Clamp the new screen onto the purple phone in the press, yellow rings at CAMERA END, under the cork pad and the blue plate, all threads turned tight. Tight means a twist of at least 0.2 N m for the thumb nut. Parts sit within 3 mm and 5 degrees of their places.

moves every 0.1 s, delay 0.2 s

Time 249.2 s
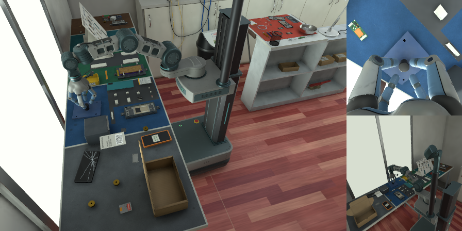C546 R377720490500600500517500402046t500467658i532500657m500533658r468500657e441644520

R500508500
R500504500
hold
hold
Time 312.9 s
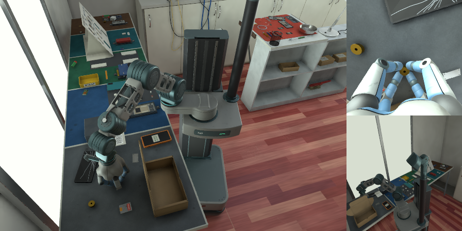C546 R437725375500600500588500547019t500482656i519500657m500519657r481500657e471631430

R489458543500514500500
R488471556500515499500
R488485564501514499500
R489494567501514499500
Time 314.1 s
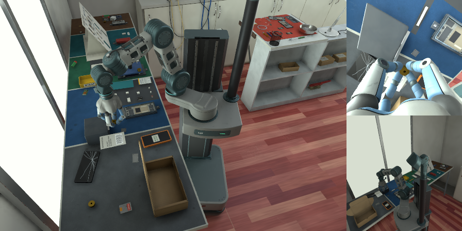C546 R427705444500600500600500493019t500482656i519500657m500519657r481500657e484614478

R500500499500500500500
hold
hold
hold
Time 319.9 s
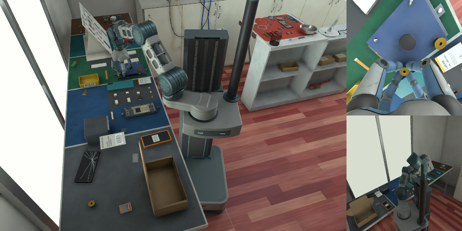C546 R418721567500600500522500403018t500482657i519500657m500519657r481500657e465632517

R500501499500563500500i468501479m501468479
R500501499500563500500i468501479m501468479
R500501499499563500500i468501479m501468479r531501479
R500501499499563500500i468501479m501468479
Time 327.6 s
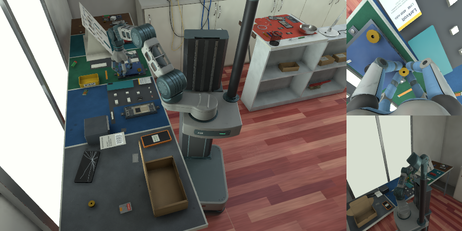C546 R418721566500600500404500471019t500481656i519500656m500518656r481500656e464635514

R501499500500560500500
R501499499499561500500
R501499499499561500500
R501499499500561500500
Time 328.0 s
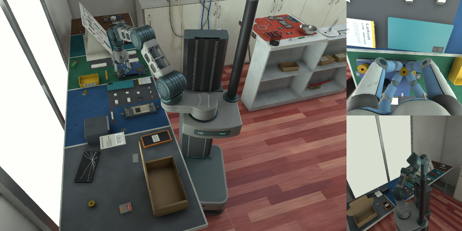C546 R418721567500600500416500554019t500480656i519500656m500518656r481500656e463636513

R501499499500561500500
R501499499500560500500
R501499499500560500500
R501499499500561500500
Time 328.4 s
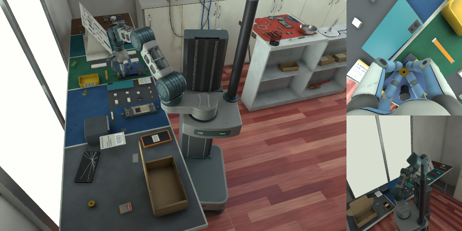C546 R418721567500600500488500599019t500481656i519500656m500518656r481500656e463638512

R501499499500561500500
R500499499500560500500
R500499499500560500500
R500499499500561500500
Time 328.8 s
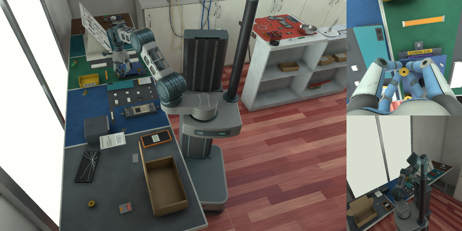C546 R418721567500600500568500573019t500480656i519500656m500518656r481500656e462639512

R500499499500561500500
R500499499500560500500
R500499499500556500500
R500499499500537500500
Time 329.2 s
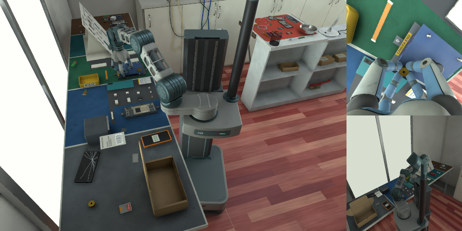C546 R419721567500600500600500495019t500480656i519500656m500518656r481500656e462641511

hold
hold
R500499499501500500500
hold
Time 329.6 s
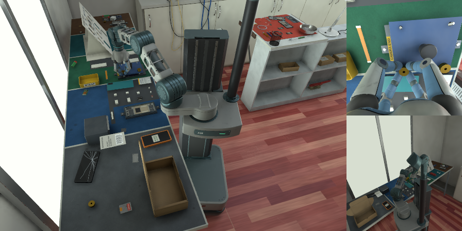C546 R419721567500600500583499444019t500480656i519500656m500518656r481500656e462642511

hold
hold
R500499500500498500500t500510495i484499492m500485492r515499492
R500499500500493500500t500499500i501500500m500499500r501500500
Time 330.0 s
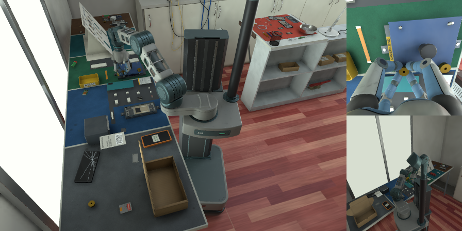C546 R419721567500600500583500444019t500480656i519500656m500518656r481500656e462641511

R500499500500472500500t500498500i502500500m500502500r498500500
R500499500500451500500t500496500i504500500m500504500r496500500
R500500500500440500500i503500499m500504499r496500499
R500500500499438500500t500497500
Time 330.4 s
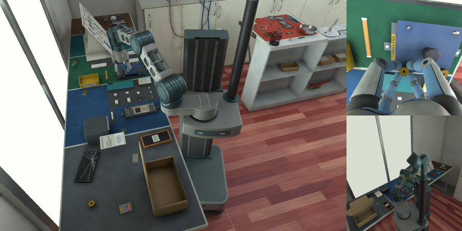C546 R419721566500600500595500468023t500478656i521500657m500521657r479500657e462641511

R500500500499438500500t500499500i502500500m500503500r498500500
R500500500500438500500t500499501i503500501m500503501r498500501
R501500500500438500500t500498501i503500501m500503501r498500501
R501500499500437500500r498500501
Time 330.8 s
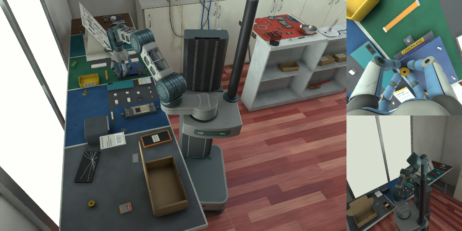C546 R418721566500600500585500553030t500475656i524500656m500524656r476500656e462640512

R500500500500437500500
R500499500500438500500m500501500r498500500
R500499500500438500500t500499500i501500500r499500500
R500500500500438500500
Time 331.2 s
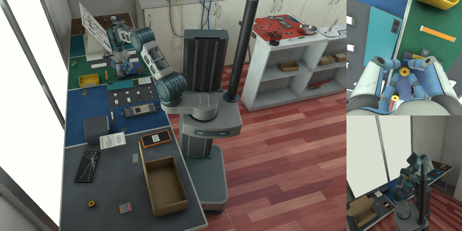C546 R419721566500600500511500599034t500473657i526500657m500526657r474500657e463638512

R500500500500437500500
R500500500500437500500
R500500500500438499500
R500500500500438499500
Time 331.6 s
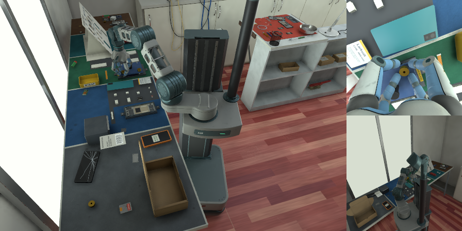C546 R418721566500600500429499570035t500473657i527500657m500527657r473500657e463636513

R500500500500438500500
R501500500500438500500
R500499500500438500500
R500500499500437500500
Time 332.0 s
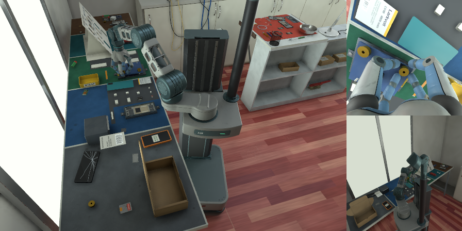C546 R418721566500600500401500489035t500472657i527500657m500527657r473500657e463635514

R500500500500437500500
R500500500500438500500
R500499500500438500500
R500499500500438500500
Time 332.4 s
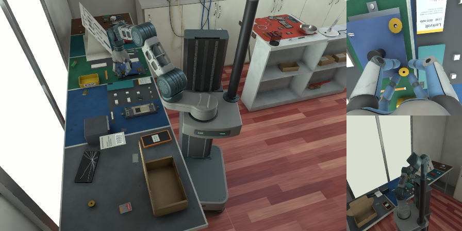C546 R418721566500600500447500415035t500472657i527500657m500527657r473500657e464633515

R501500500500438500500
R500500500500442500500
R500500500500462500500
R500500500500485500500
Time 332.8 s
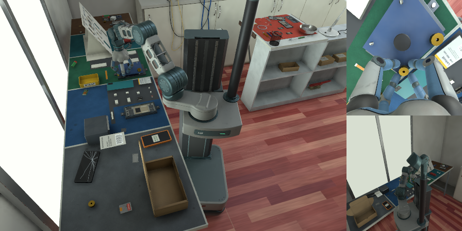C546 R419721566500600500532500405035t500472657i527500657m500527657r473500657e465632517

hold
hold
hold
R500500500500501500500t500504500i496500500m500496500r504500500
R500500500500502500500
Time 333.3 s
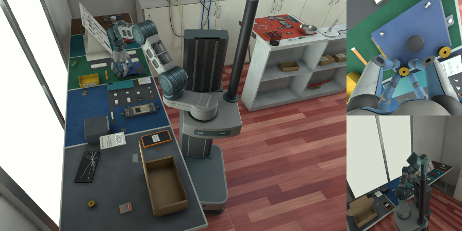C546 R418721566500600500553500415035t500472657i527500657m500527657r473500657e465632518

R500500500500504500500t500504500i496500500m500496500r504500500
R500499500500506500500t500505500i496500500m500496500r504500500
R500499500500511500500i496500500m500496500r504500500
R500500500500519500500t500505500i496500500m500496500r504500500
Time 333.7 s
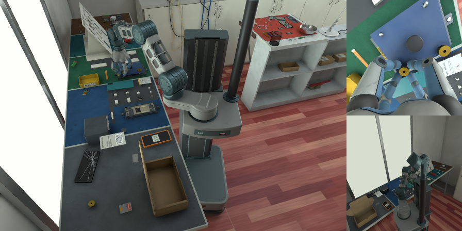C546 R418721567500600500549500413027t500477657i523500657m500523657r477500657e465632518

R501500499500535500500t500499500i501500500m500498500r505500500
R501500499501551500500t500508496i489500495m500489495r511500495
R501501500500559500500t500516491i477500487m500477487r522500487
R500500500500561500500t500523487i469500480m500470480r531500479
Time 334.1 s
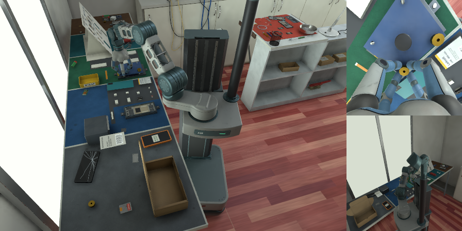C546 R418721566500600500514500401024t500478658i522500658m500521658r479500658e465632517

R501500500500561500500t500521488i471500482m500472482r530500480
R501499500500561500500r529500481
R501499500500560500500
R501499500500560500500
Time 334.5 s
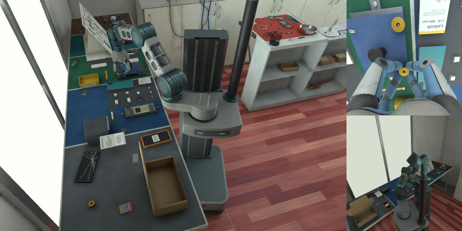C546 R418721566500600500433500426019t500480656i519500656m500518656r481500657e464633515

R501499500500561500500
R501499499499561500500
R501499499499561500500
R501499499500560500500
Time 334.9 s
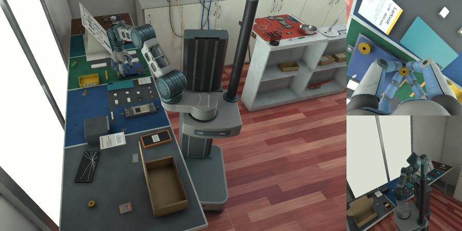C546 R418722567500600500400500503019t500480656i519500656m500518656r481500657e463635514

R501499499500560500500
R501499499500561500500
R501499499499561500500
R501499499499561500500
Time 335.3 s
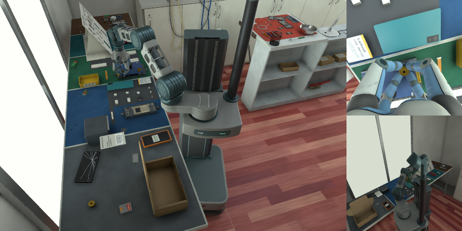C546 R418722567500600500438500578019t500481656i519500656m500518656r481500657e463636513

R500499499500560500500
R500499499500560500500
R500499499500560500500
R500499499500561500500
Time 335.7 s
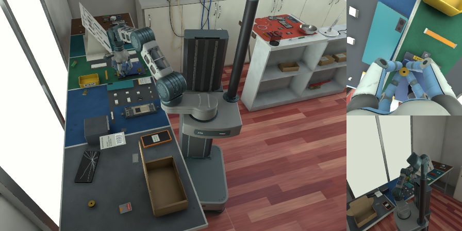C546 R419722567500600500520500598019t500480656i519500656m500518656r481500657e463638513

R500499499500561500500t500520489i472499483r529499481
R500499499500561500500
R500499499500560500500i472499483r529499481
R500499499500560500500i472499483r529499481
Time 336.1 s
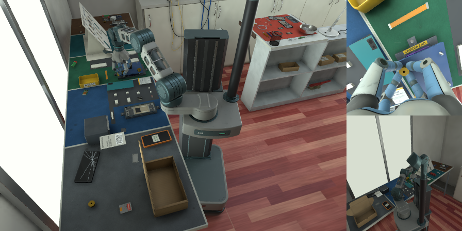C546 R419722567500600500588500548019t500480656i519500656m500518656r481500657e462639512

R500499499500561500500i472499483r529499481
R500499500500557500500i472499483r529499481
R500499500500536500500i472498483r529498481
R500499500500514500500i472498483r529498481
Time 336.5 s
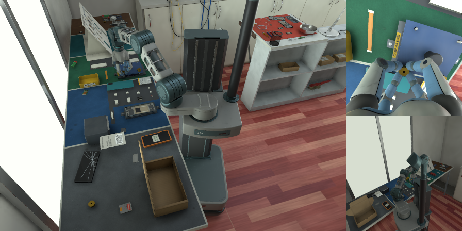C546 R419722566500600500593500464019t500480656i519500656m500518656r481500657e462641511

Ri472498483r529498481
Ri472498483r529498481
R500499500501500500500i472498483r529498481
Ri472498483r529498481
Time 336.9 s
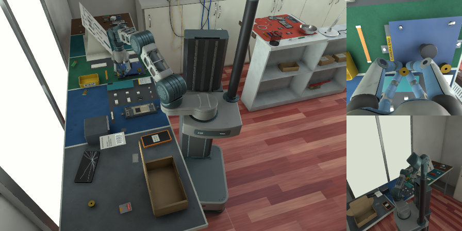C546 R419722566500600500583500444019t500480656i519500656m500518656r481500657e462641511

Ri472498483r529498480
Ri472498483r529498481
Ri472498483r529498481
Ri472498483r529498481
Ri472498483r529498481
R500498500i472498483r529498481
Ri472498483r529498481
Ri472498483r529498480
Ri472497483r530498480
Ri472497483r530497480
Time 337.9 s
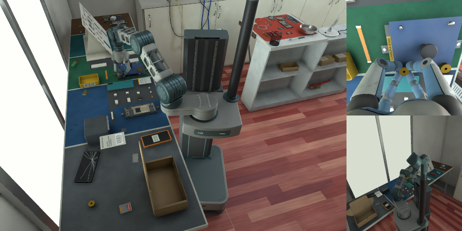C546 R419722566500600500583500444019t500480656i519500656m500518656r481500656e462641511

R500498500500499500500t500510495i485499492m500485492r516499491
R500498500500498500500t500499500i499500500m500499500r499500500
R500498500500484500500t500498500i502500500m500502500r498500500
R500499500500461500500t500496500i504500500m500504500r496500500
R500500500500444500500
R500500500500438500500
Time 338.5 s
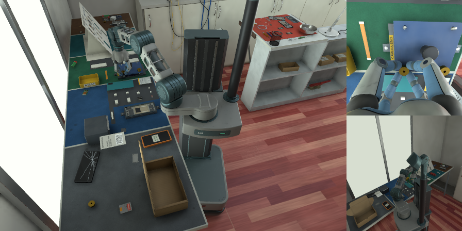C546 R419721567500600500591500459024t500478657i521500657m500521657r479500657e462641511

R501500500499438500500i502500500m500502500r498500500
R500500500499438500500t500499500i502500500m500503500r497500500
R501500500500438500500t500498501i502500501m500503501
R500500500500437500500i502500501m500503501r498500501
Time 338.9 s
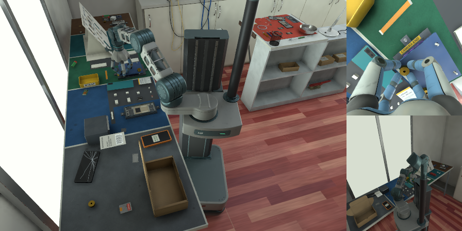C546 R418721566500600500590500543029t500476657i524500657m500523657r476500657e462639511

R500500500500437500500
R501500500500438500500t500499500
R500500499500438500500i501500500r499500500
R500500500500438500500
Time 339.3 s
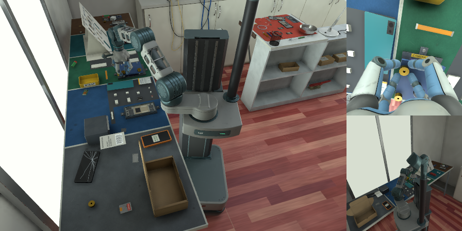C546 R419721567500600500522500598033t500474657i526500657m500526657r474500657e463638512

R500500501500438500500
R500499500500437500500
R500499499500437500500
R500500500500438500500
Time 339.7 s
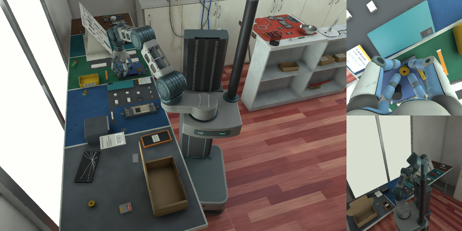C546 R419721567500600500438500578034t500473657i527500657m500526658r473500657e463636513

R500500500500438500500
R500500500500438500500
R500500500500437500500
R500500500500437500500
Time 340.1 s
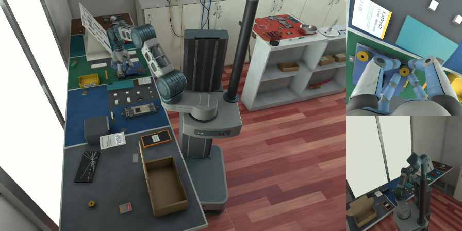C546 R418721566500600500400500500034t500473657i527500657m500526658r473500657e464635514

R500500500500438500500
R500500499501438500500
R501500500501438500500
R500499500500438500500
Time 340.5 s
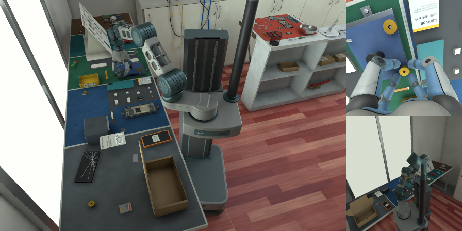C546 R418721567500600500438500422034t500473657i527500657m500526658r473500657e464634516

R500500500500438500500
R500500500500437500500
R500499500500451500500
R500500500500475500500
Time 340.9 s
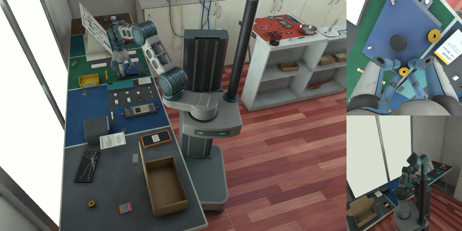C546 R418721567500600500522500402034t500473657i527500657m500526658r473500657e465632517

hold
hold
hold
hold
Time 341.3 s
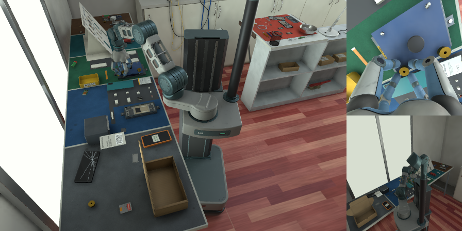C546 R418721566500600500553500415034t500473657i527500657m500526658r473500657e465632518

R501499500500500500500
Rt500504500i495500500m500495500r505500500
R500500500500502500500
R500500500500503500500t500505500m500495500
R500500500500505500500t500505500i495500500m500495500r505500500
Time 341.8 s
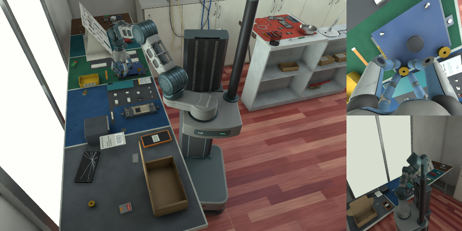C546 R419721567500600500553500415031t500475657i525500657m500525658r475500657e465631517

R500500500500508500500t500505500i495500500m500495500r505500500
R500500500500514500500t500500501i495500500m500495500r505500500
R500500500500527500500t500504498i494500497m500493497r506500497
R500500500500544500500t500512493i482500490m500481489r518500490
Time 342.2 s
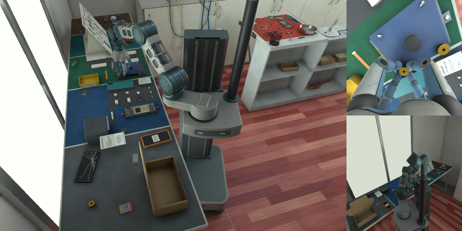C546 R418721567500600500544500410022t500479658i520500658m500520658r479500658e465632517

R500501500500555500500t500520488i472500482m500471481r529500482
R500500500500560500500t500521488i469500480m500468479r531500480
R500499500500561500500m500469480
R500499500500561500500
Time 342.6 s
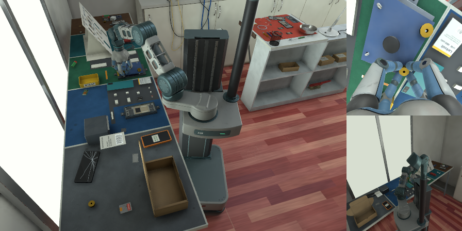C546 R419721567500600500482500402019t500481656i519500657m500519657r481500657e465632516

R500499500500560500500
R500499500500560499500
R500499500500561499500
R501499500500561500500
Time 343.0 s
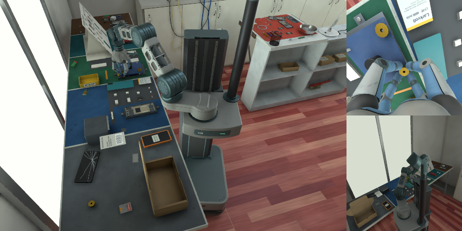C546 R418721567500600500413500451018t500481656i518500657m500519657r481500657e464634515

R501499500500561500500
R501499500500561500500
R501499500500561500500
R501499500500561500500
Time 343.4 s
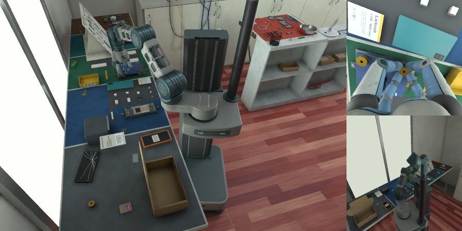C546 R418721567500600500406500535018t500481656i518500657m500519657r481500657e463635514

R501499500500560500500
R501499500500560500500
R501499500499561500500
R501499500499561500500
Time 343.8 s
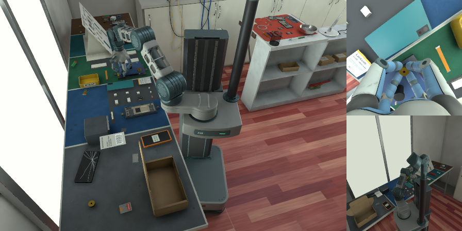C546 R418721567500600500466499594018t500481656i519500657m500519657r481500657e463637513

R501499499500561500500
R501500499500561500500
R501500499500561500500
R501499499499561500500
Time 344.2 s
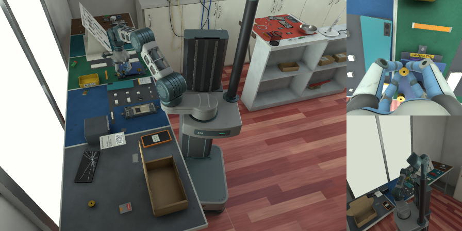C546 R418721567500600501550500586018t500481656i519500657m500518657r481500657e463638512

R500499499499560500500
R500500499500560500500
R500500499500561500500
R500500499500561500500
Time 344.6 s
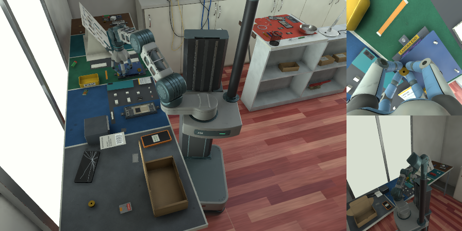C546 R418722567500600500598500517018t500481656i518500657m500518657r481500657e462640512

R500500500500548501500
R500500500500525501500
hold
hold
